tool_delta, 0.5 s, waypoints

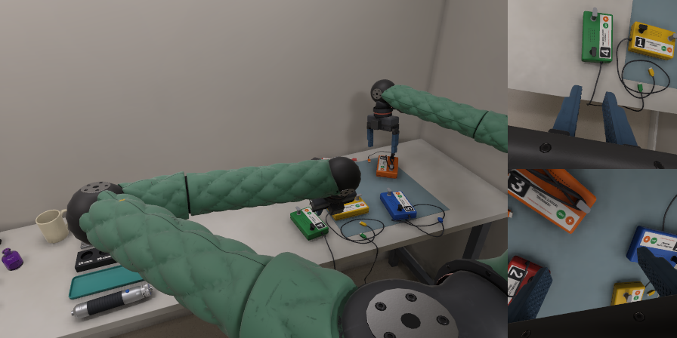R 433 695 1178, 3 98 -20, 52 -19 -84, 101. L 145 636 760, -6 86 50, 97 -6 22, 26. Camera 845, -4 54 84, 100 8 0

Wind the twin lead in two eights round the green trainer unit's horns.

R436518460496509566500 L491548516500500508500
